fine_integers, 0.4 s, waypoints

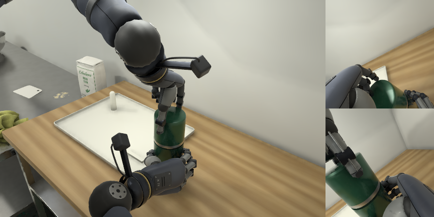R 510 19 104, 55 74 -39, 81 -58 5, 65, tips 21 9 125, 23 89 125, 5 88 125, -12 84 121, -28 84 109. L 518 26 212, 1 0 -100, -89 -46 -1, 60, tips 15 4 124, 15 -98 125, 6 -43 74, -10 -40 66, -22 -39 59. Base. Camera 207 -353 533, 52 68 -52, 80 -60 2
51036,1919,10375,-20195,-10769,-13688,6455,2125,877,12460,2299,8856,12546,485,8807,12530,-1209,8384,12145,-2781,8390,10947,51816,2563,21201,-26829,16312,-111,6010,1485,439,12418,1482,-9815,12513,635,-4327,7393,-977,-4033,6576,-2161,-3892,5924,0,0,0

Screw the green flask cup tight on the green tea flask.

51029,1908,9738,-20293,-10707,-13501,4973,2036,6089,10754,2094,5768,12143,468,7016,12233,-1173,7680,12117,-2781,8432,10947,51647,2626,21135,-30676,6832,-56,6055,1439,488,12428,1486,-9831,12510,636,-4328,7404,-985,-4003,6599,-2085,-3957,5936,-5,0,4
